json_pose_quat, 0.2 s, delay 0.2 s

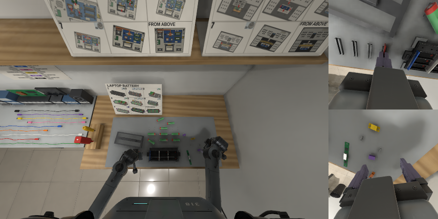R 259 -314 87, 0 0 -100, 71 -70 0, 94. L 189 199 34, 0 0 -100, 1 -100 0, 3. Base. Head 0 69. Camera 216 0 947, 36 0 -93, 0 -100 0
{"right": {"position": [0.259, -0.314, 0.087], "rotation": [0.001, -0.922, -0.388, 0.001], "gripper": 0.094}, "left": {"position": [0.189, 0.199, 0.034], "rotation": [0.000, 1.000, 0.003, -0.002], "gripper": 0.003}, "base": [0.000, 0.000, 0.000], "head": [0.002, 1.200]}

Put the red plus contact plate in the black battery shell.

{"right": {"position": [0.259, -0.313, 0.088]}, "left": {"position": [0.189, 0.191, 0.057], "rotation": [0.000, 1.000, 0.004, -0.001], "gripper": 0.000}, "head": [0.000, 1.200]}
